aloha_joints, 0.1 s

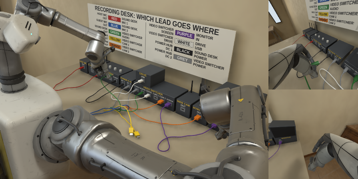R joints 124 119 -120 122 -105 55 -100, 500 -444 1092, 27 33 -91, 77 -64 0, 10, tips 17 32 122, 18 69 124, 7 47 80, -11 43 71. L joints 112 65 -122 99 -107 62 -38, 673 320 1002, 35 -22 -91, -31 -94 11, 0, tips 18 -40 121, 19 -62 123, 7 -49 68, -11 -46 61. Torso joints 700. Base. Camera -210 -691 1609, 65 60 -45, 68 -73 0
[1.955, 1.142, -2.124, 1.735, -1.864, 1.079, -0.666, 0.00, 0.018, -0.040, 0.121, 0.019, -0.062, 0.123, 0.007, -0.049, 0.068, -0.011, -0.046, 0.061, 2.172, 2.075, -2.088, 2.132, -1.836, 0.964, -1.738, 0.10, 0.017, 0.032, 0.122, 0.018, 0.069, 0.124, 0.007, 0.047, 0.080, -0.011, 0.043, 0.071, 0.700, 0.000, 0.000, 0.000]

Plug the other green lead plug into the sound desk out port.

[1.885, 1.182, -2.133, 1.619, -1.800, 1.047, -0.719, 0.00, 0.020, -0.060, 0.113, 0.023, -0.044, 0.113, 0.007, -0.048, 0.068, -0.011, -0.045, 0.061, 2.171, 2.073, -2.090, 2.132, -1.838, 0.962, -1.736, 0.09, 0.017, 0.032, 0.122, 0.018, 0.069, 0.124, 0.007, 0.047, 0.080, -0.011, 0.043, 0.072, 0.700, 0.000, 0.000, 0.000]
